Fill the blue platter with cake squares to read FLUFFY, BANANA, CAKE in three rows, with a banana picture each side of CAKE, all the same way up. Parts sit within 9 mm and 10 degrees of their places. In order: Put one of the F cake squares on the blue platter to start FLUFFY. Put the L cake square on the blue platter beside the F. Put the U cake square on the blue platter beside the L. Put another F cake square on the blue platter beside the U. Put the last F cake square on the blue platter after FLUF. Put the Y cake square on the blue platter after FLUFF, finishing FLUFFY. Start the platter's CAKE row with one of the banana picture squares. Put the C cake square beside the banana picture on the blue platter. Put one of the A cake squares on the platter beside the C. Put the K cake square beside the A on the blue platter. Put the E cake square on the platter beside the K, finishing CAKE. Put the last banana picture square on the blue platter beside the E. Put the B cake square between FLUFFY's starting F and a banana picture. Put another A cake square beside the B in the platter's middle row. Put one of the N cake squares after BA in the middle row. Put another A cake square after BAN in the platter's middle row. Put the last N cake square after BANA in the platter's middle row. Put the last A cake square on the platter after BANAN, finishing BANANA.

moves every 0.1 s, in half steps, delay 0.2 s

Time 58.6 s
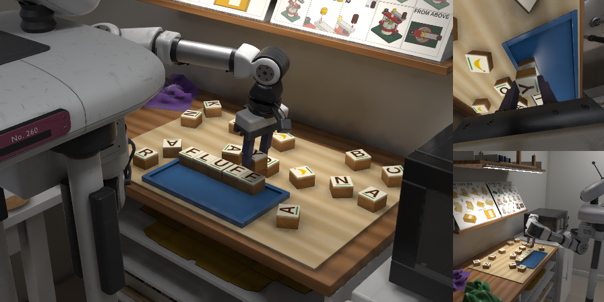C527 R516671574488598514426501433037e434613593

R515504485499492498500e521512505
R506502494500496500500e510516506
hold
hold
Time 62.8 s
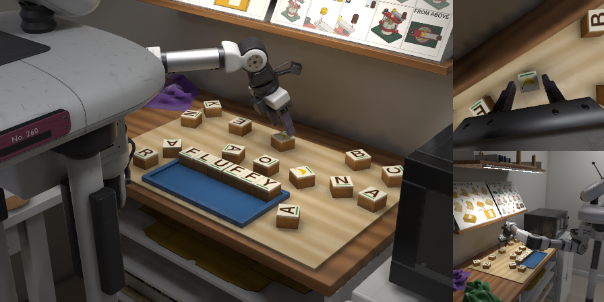C527 R535677632537590523551501414054e426630598

R502500499
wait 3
R502508499500502500500
R502520499
R502534499
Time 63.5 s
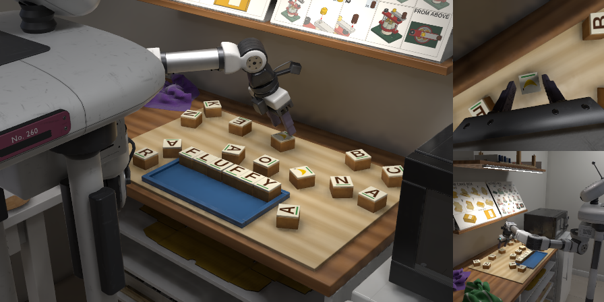C527 R535677633538590523552500414054e425631598

R500540500500500500497
R500532500
R500520500
R500510500500500500496
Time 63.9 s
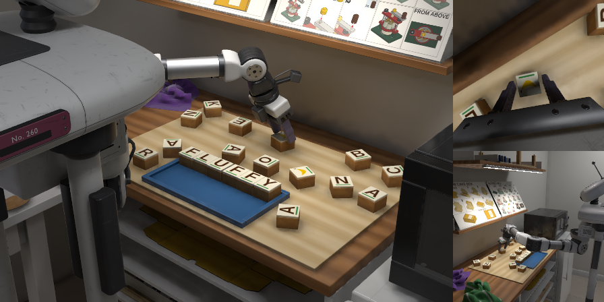C527 R536683633538590523551500414054e425634598

hold
R500500500500500500497
hold
R500498500500500500497
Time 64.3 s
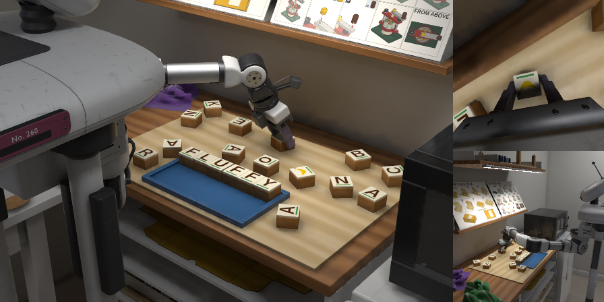C527 R536686633538590523551500414047e425635598

hold
R500500500500500500497
hold
hold
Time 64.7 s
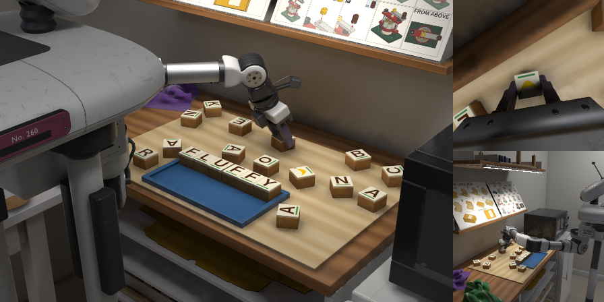C527 R536686633538590523551500414044e425635598

hold
R500500500500500500497
R500500500500500500496
hold
hold
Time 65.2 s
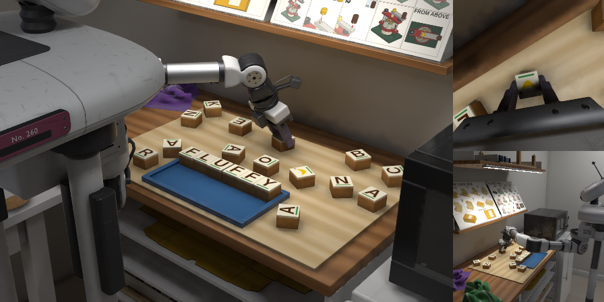C527 R536686633538590523551500414040e425635598

R500494500
R500484500
R500468500
R497458499500502500500
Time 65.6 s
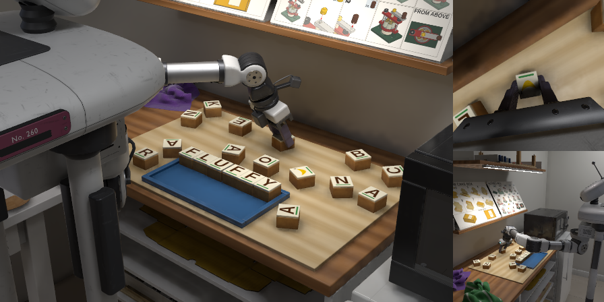C527 R536685633538590523551500414039e425635598

R491452496500508500500
R484450491500518500500
R470458482500534500500
R457468475500548500500
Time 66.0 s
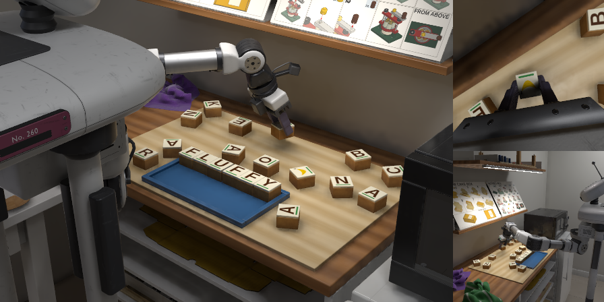C527 R535676632539590521547500412039e425631598

R444482467500562500500
R434492461500574500500
R429498456498580501500e452550492
R426500456498582501500
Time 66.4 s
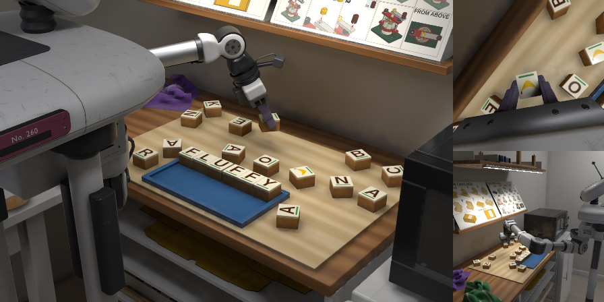C527 R522670625544590503503501400039e412635595

R426502456500584500500
R426502456500584500500
R425502454498584501500
R425502454499584503500
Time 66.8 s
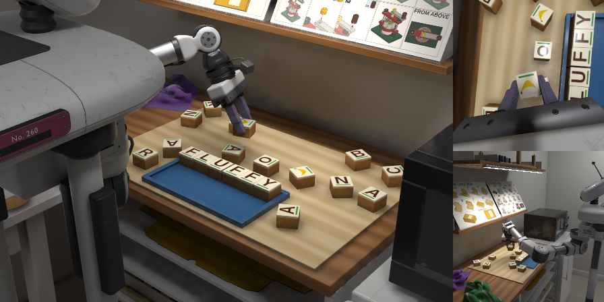C527 R507670616538590478446502416039e405644594

R424502457499582503500e485486492
R424502457499582503500e476444485
R424500457501584502500e473418478
R423498455500584500500e480406475
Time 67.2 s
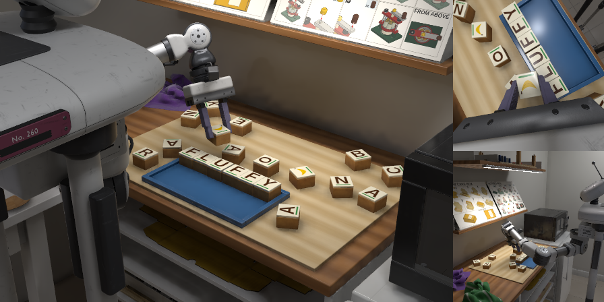C527 R492671607520590462411501455039e403645593

R424500457498582501500e481406469
R424500457499582503500e484436475
R430500458501578502500e481460476
R437500463500570500500e481466476
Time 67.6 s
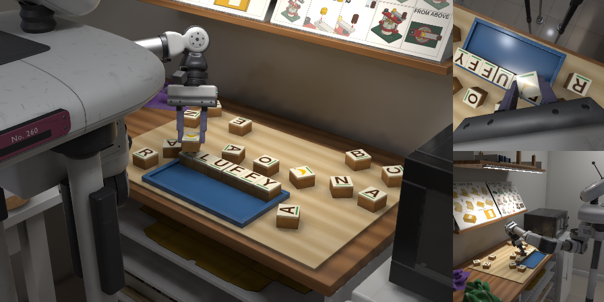C527 R474671596490590458403500522039e397623586

R448498471500556500500e482478480
R462498480500542500500e484496488
R477502487498526501500
R489502492498514501500
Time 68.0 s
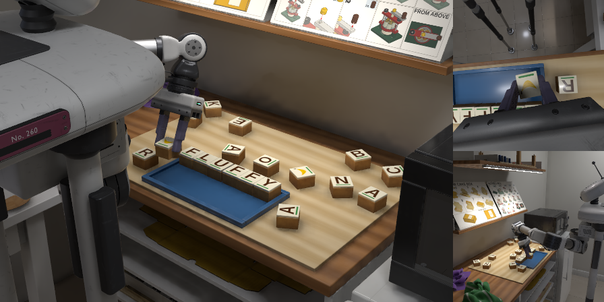C527 R463671590474591467421499561039e392619582

R496502497500506500500
hold
hold
hold
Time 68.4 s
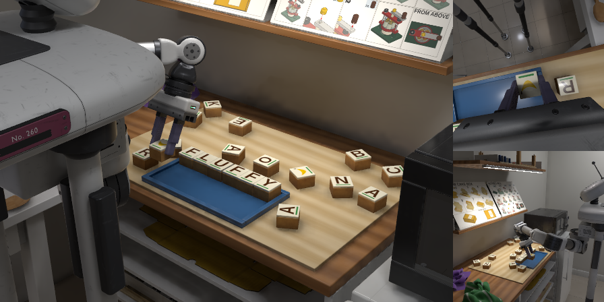C527 R461671589471590468425499566039e392620582

hold
R502514499
R502530499502500499500
R502544499
R499552498
R499546498e497516504
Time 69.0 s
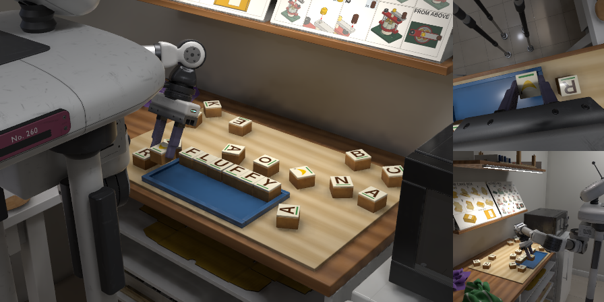C527 R462675589472591469425499566039e391623582

R499536498e502494499
R499522498e502480495
R498510496502500499509e501478493
R497504499e499486494
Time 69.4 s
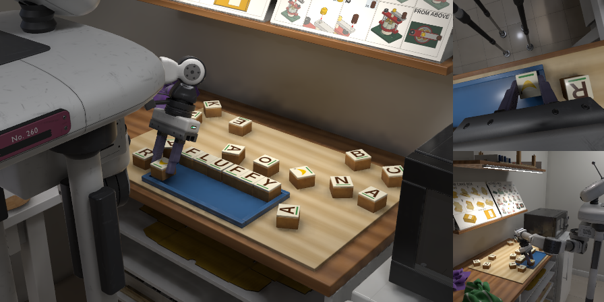C527 R461684589472591469425499566039e391624583

hold
hold
hold
hold
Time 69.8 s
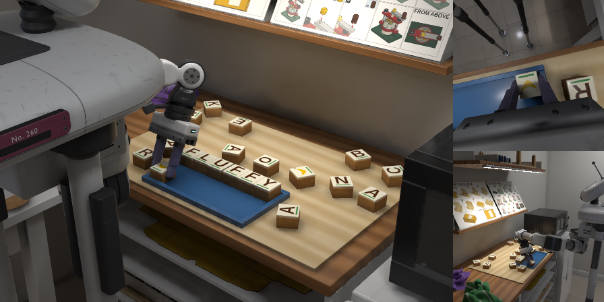C527 R461685588472591469425499566039e391621582

hold
hold
R500490500
R500478500
R500468500
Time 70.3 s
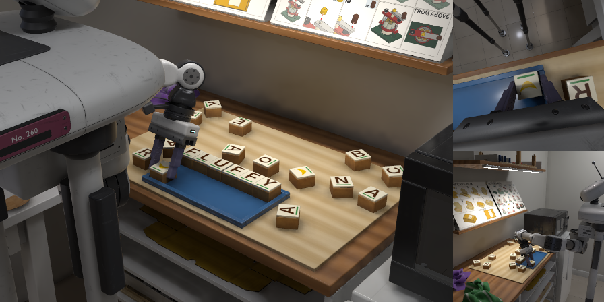C527 R461685589472591469425499566048e391621582

R502462499500498500500
R513460500503492501500
R530462500504486500506
R552474499511476499500
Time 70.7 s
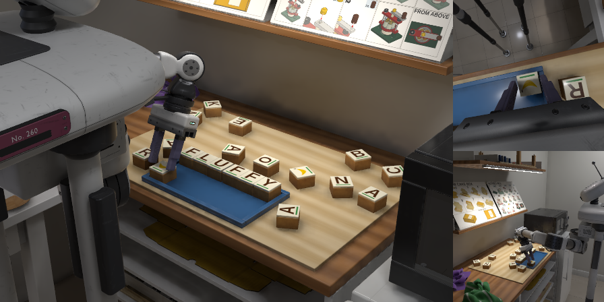C527 R461679588472591469425499566048e391619581

R572488500514464497500e540470510
R592496498519454497500e548486522
R608498499520444496500e555510534
R620500499519440492500e560528540
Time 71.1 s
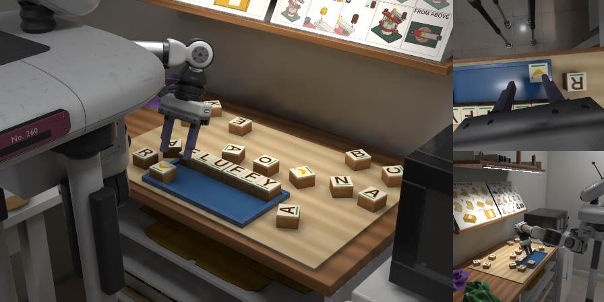C527 R472674588478593472414496551054e397613582

R623500500516438491500e565532540
R624500499513436491500e568524534
R623500497512434489500e569502522
R623502497509434488500e570510521
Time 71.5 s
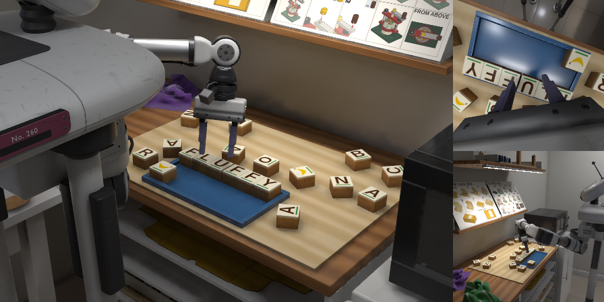C527 R499673588495598479400496504054e414618591

R623500500507434487500e569512519
R623502500503434485500
R623500500502434483500
R624500499499436482500
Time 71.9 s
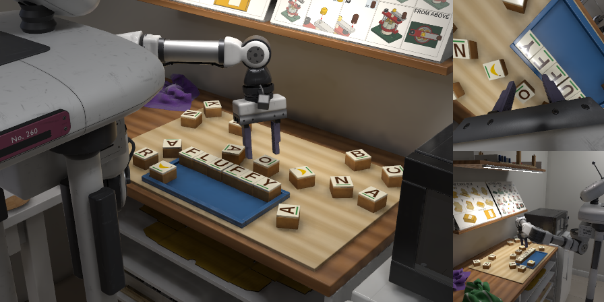C527 R522673587510598486407504463054e426619595

R625500501497436481500e575514505
R623502500494436480500e575524505
R623500500490436478500
R623500500489438476500
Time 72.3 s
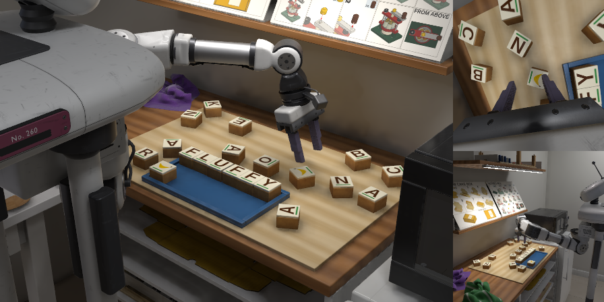C527 R552673587529596494441513421054e447620596

R623502500487440475500
R616510501485444476500
R605518500485450476500
R582520501487460480500
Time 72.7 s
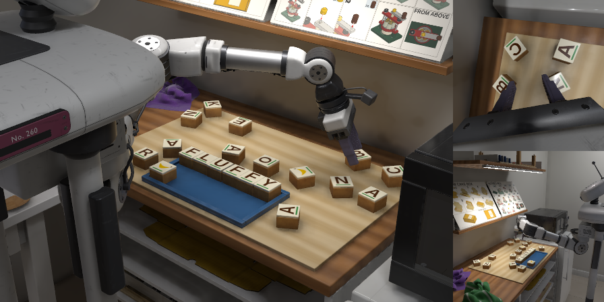C527 R575673586543590501478512403054e460620594

R562516501490470485500
R538508502493482490500
R520506503497490495500
R506502503
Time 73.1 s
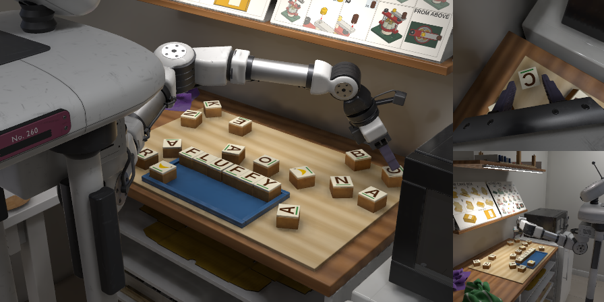C527 R594676586554584507509502400054e472623591

hold
hold
hold
hold
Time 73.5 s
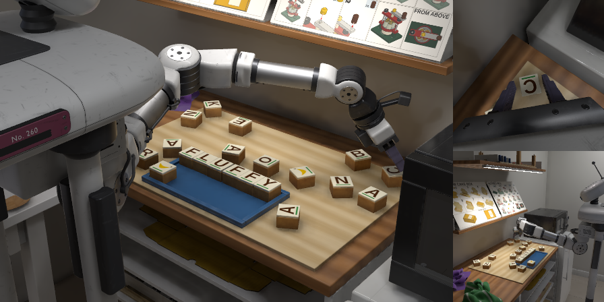C527 R596677586556583508514500401054e474624590

R500510500
R502520499
R502534499
R500540500500500500497
R498534501500500500496
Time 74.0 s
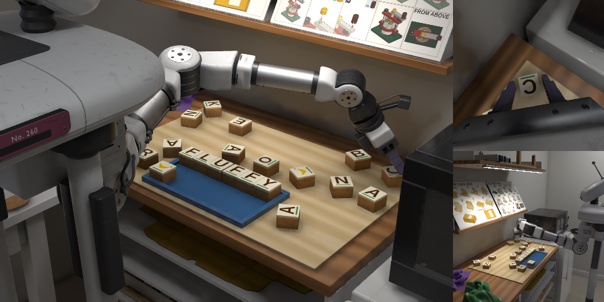C527 R596681586556583508514500401054e474625591

R500520500
R500510500
hold
R500500500500498500497
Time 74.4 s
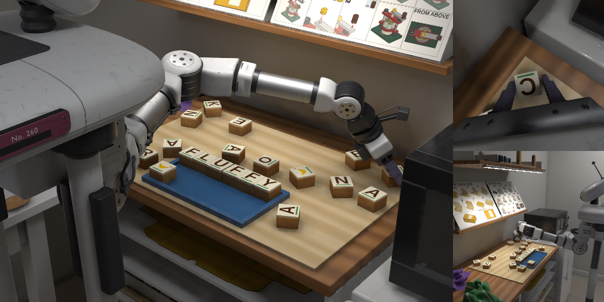C527 R596686586556583508514500401050e474628591

hold
R500500500500500500497
hold
R498500501500500500497
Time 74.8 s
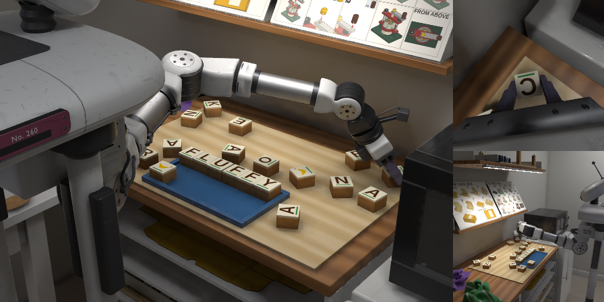C527 R596686586556583508515500401045e474627591

hold
R500500500
R500500500500500500497
hold
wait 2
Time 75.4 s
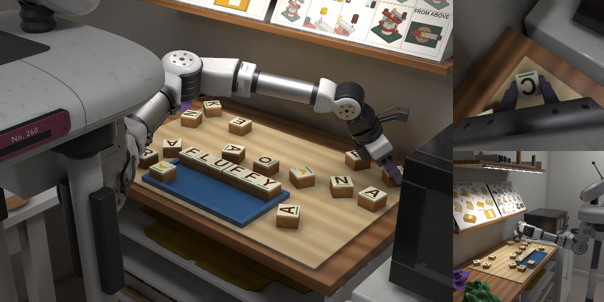C527 R596686586556582508514500401041e474627591

R500494500
R500484500500500500497
R501468502500500500496
R500458500500502500509
R490454499500508500497
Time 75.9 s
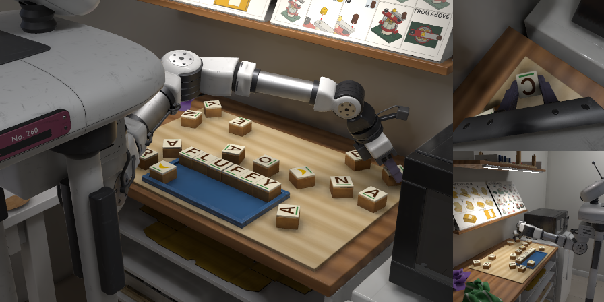C527 R596683586556583508514500401038e474626591

R474458498500514500496
R453466498500526500509
R435476497500538500500
R414482496498548501500
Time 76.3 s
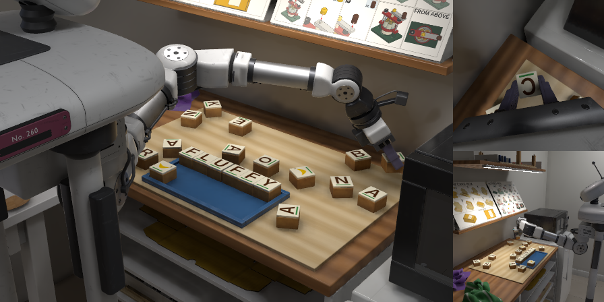C527 R594675586556583505509500400039e471624591

R400484495498556501500
R390490493500562500500
R387496493500566500500
R387502493498566501497
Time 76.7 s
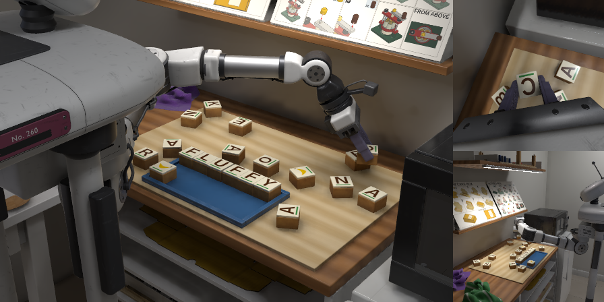C527 R573670585554583484471501404038e449631598

R386502491498566501500
R386502491498566501500
R384502492498566501509
R385502494499564503500
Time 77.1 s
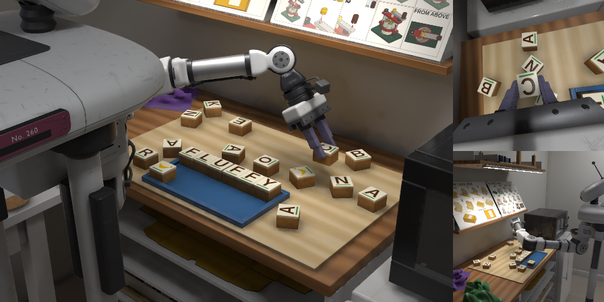C527 R549670584541583462430502429038e435640600

R385502494501564502497
R387500493501566502500
R385500494499566503500
R385500494499566503496e457478491
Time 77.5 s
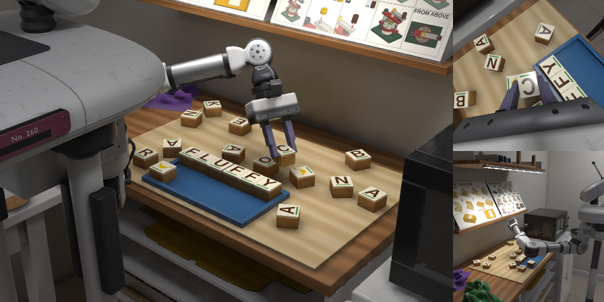C527 R525671583519583448405502468036e426645600

R385502494498566501509e449442486
R385500494501566502500e448422480
R385500494501564502497e449416473
R392500494501560502496e453416468
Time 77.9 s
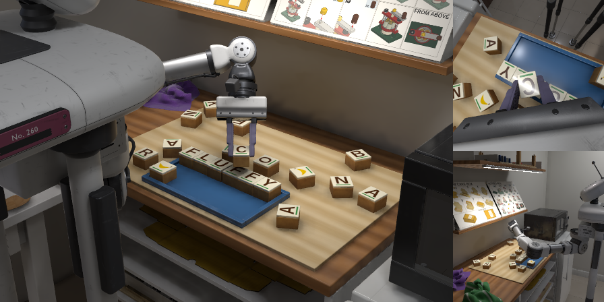C527 R504671581496583445400501509035e419640598

R401500494499556503509e459420465
R420500495499546503500e467448472
R442500497501534502500e473482483
R465500498500520500500e482498492
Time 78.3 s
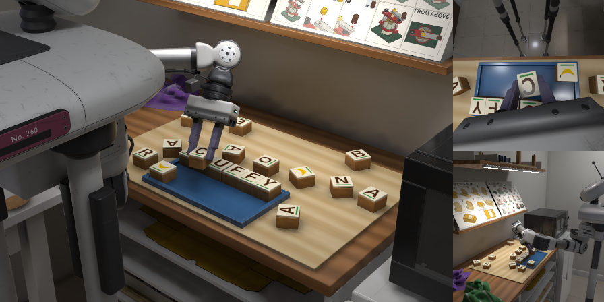C527 R479671580470584454416500555035e407621590

R480500501500510500497
R494500501500504500509
hold
R500500500
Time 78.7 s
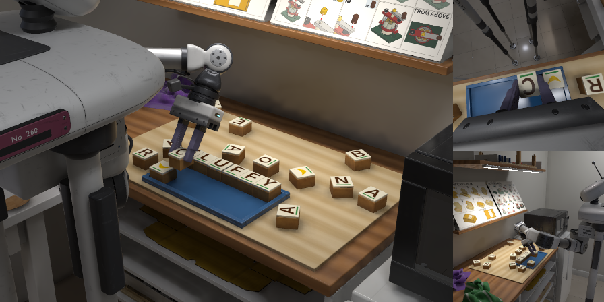C527 R472671580464584459424500565035e404621589

R500500500500500500509
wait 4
R499512498499500503500e503484496
R499526498e507480496
R499540498e504494500
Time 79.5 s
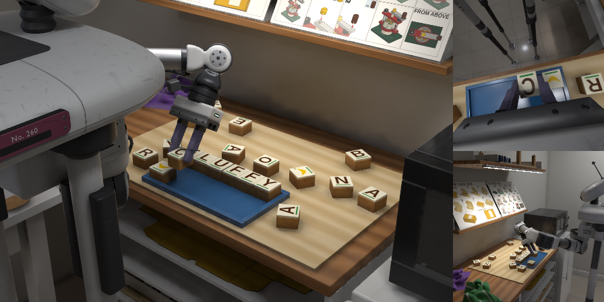C527 R472671580464584459425500566036e404621589

R500550500e501514506
R500546500e499522507
R499536498e498518505
R498522496
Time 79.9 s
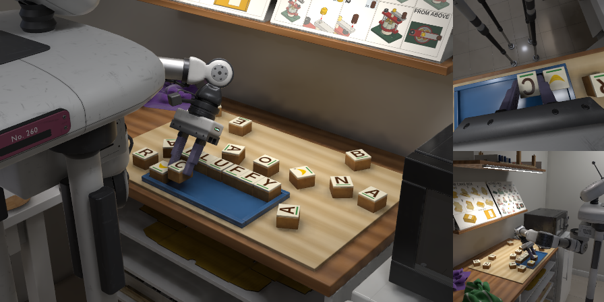C527 R472681579463583458425499566036e405621590

R498512496500500500512
hold
hold
R497500499
